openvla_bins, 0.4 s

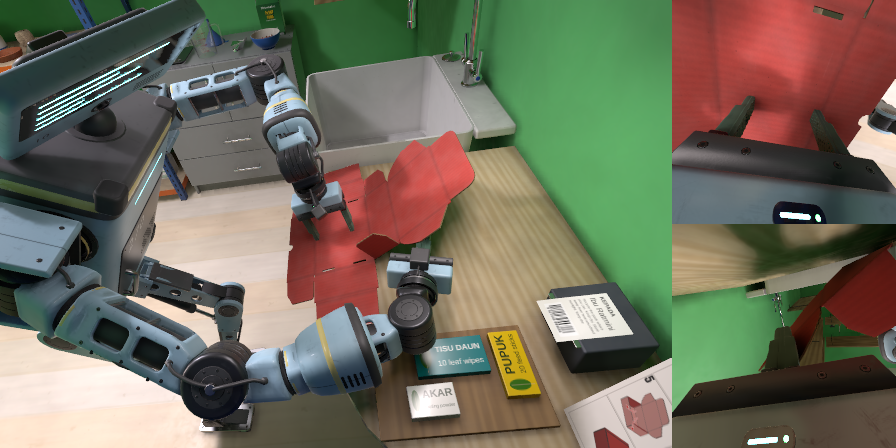R 176 28 752, 27 -63 73, -95 -7 29, 0. L -7 15 912, 34 67 66, -94 26 23, 78. Base. Camera 1460, -14 -71 -69

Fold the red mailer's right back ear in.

92 121 119 111 103 110 0 130 128 128 127 104 154 185 128 128 128
